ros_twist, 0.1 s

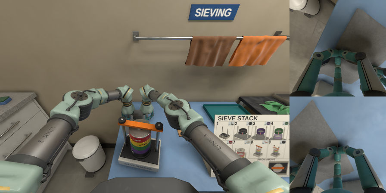R 641 -14 813, 0 -1 -100, -84 -55 0, 1, tips 0 -10 144, 6 3 142, -8 4 143. L 634 114 814, 1 1 -100, 89 -46 0, 1, tips 0 10 144, 6 0 142, -9 -4 143. Base. Head 0 36. Camera 113 1 1402, 81 0 -59, 0 -100 0

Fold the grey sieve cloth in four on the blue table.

right_twist: {linear: {x: 0.001, y: 0.000, z: 0.010}, angular: {x: 0.00, y: 0.00, z: 0.00}}
right_gripper: {position: 0.000}
right_thumb: {thumb_x: 0.000, thumb_y: 0.000, thumb_z: 0.000}
right_index: {index_x: 0.000, index_y: 0.000, index_z: 0.000}
right_middle: {middle_x: 0.000, middle_y: 0.000, middle_z: 0.000}
left_twist: {linear: {x: 0.000, y: 0.000, z: 0.000}, angular: {x: 0.00, y: 0.00, z: 0.00}}
left_gripper: {position: 0.000}
left_thumb: {thumb_x: 0.000, thumb_y: 0.000, thumb_z: 0.000}
left_index: {index_x: 0.000, index_y: 0.000, index_z: 0.000}
left_middle: {middle_x: 0.000, middle_y: 0.000, middle_z: 0.000}
cmd_vel: {linear: {x: 0.000, y: 0.000}, angular: {z: 0.00}}
head: {pan: 0.00, tilt: 0.00}
